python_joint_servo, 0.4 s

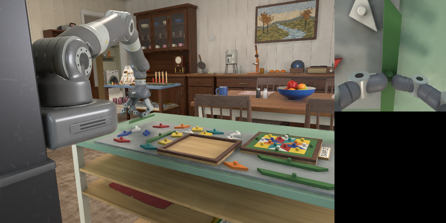R joints -25 65 11 54 -28 70 -80, 687 389 65, 0 6 -100, -9 99 6, 5, tips 0 -16 158, 30 113 167, 0 12 160, -30 113 167. Torso joints 738. Base. Camera -268 -619 357, 75 64 -19, 64 -77 -4
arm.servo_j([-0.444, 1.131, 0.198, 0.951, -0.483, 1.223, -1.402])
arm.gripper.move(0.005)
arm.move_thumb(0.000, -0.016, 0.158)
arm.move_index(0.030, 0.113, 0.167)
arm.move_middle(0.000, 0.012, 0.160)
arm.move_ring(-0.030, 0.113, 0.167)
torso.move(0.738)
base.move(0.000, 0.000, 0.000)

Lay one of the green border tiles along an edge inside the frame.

arm.servo_j([-0.445, 1.111, 0.197, 0.950, -0.489, 1.254, -1.413])
arm.gripper.move(0.000)
arm.move_thumb(0.000, -0.012, 0.156)
arm.move_index(0.030, 0.102, 0.173)
arm.move_middle(0.000, 0.004, 0.156)
arm.move_ring(-0.030, 0.102, 0.173)
